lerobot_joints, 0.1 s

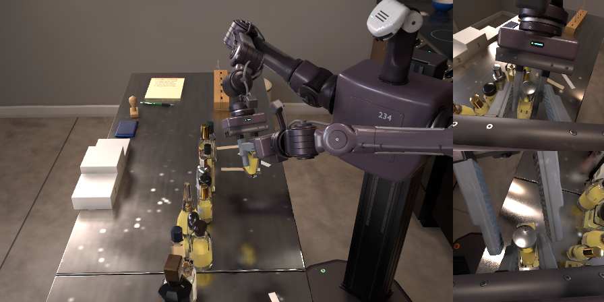R joints -23 113 47 124 -54 32 -89, 451 -170 173, 28 52 -81, 91 -40 6, 22. L joints 122 23 -111 95 -6 42 -81, 449 -163 226, -21 -84 -49, -96 27 -5, 44. Torso joints 670. Camera 1227 480 855, -61 -58 -54, -69 72 0
{"right_j1.pos": -23.4, "right_j2.pos": 113.0, "right_j3.pos": 47.4, "right_j4.pos": 123.8, "right_j5.pos": -53.8, "right_j6.pos": 32.4, "right_j7.pos": -88.7, "right_grip.pos": 20, "left_j1.pos": 121.6, "left_j2.pos": 23.1, "left_j3.pos": -110.8, "left_j4.pos": 95.0, "left_j5.pos": -5.7, "left_j6.pos": 42.2, "left_j7.pos": -80.8, "left_grip.pos": 40, "t1.pos": 670.2}

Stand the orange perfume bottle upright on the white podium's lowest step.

{"right_j1.pos": -23.3, "right_j2.pos": 113.0, "right_j3.pos": 47.4, "right_j4.pos": 123.9, "right_j5.pos": -53.9, "right_j6.pos": 32.4, "right_j7.pos": -88.7, "right_grip.pos": 0, "left_j1.pos": 121.9, "left_j2.pos": 23.6, "left_j3.pos": -110.8, "left_j4.pos": 95.1, "left_j5.pos": -5.8, "left_j6.pos": 42.7, "left_j7.pos": -80.8, "left_grip.pos": 40, "t1.pos": 670.3}
